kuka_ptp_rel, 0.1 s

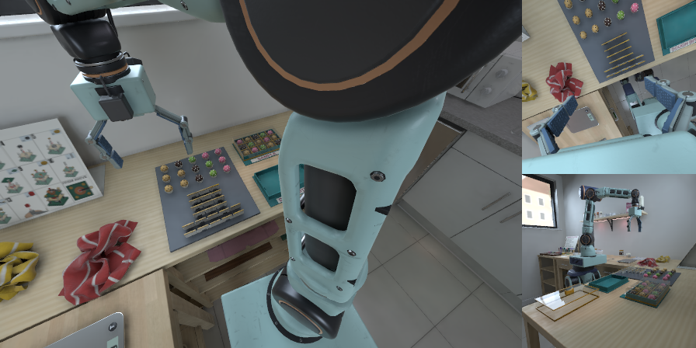R joints -35 3 -3 96 0 81 35, 373 218 322, 0 0 -100, -5 -100 0, 138. Torso joints 393. Base. Camera -7 107 626, 62 -23 -75, -35 -93 0

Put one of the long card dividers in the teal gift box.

PTP_REL {A1 0.17, A2 0.13, A3 -0.29, A4 2.64, A5 0.02, A6 -2.79, A7 5.30}
GRIP(98.0)
